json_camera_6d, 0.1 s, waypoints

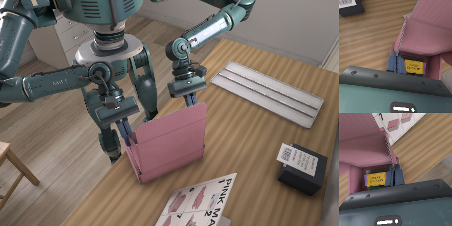R -117 82 691, 32 92 22, -86 38 -33, 2. L 81 5 756, 27 94 20, -91 32 -28, 2. Base. Camera 744, 0 -66 -75
{"right": {"position": [-0.117, 0.082, 0.691], "rotation": [0.389, 0.082, -0.918, -0.864, 0.378, -0.332], "gripper": 0.002}, "left": {"position": [0.081, 0.005, 0.756], "rotation": [0.324, 0.106, -0.940, -0.907, 0.317, -0.277], "gripper": 0.002}, "base": [0.000, 0.000, 0.000]}

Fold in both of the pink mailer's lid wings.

{"right": {"position": [-0.114, 0.079, 0.711], "rotation": [0.226, -0.021, -0.974, -0.930, 0.292, -0.222], "gripper": 0.000}, "left": {"position": [0.066, 0.008, 0.771], "rotation": [0.386, -0.086, -0.919, -0.833, 0.396, -0.387], "gripper": 0.000}, "base": [0.000, 0.000, 0.001]}
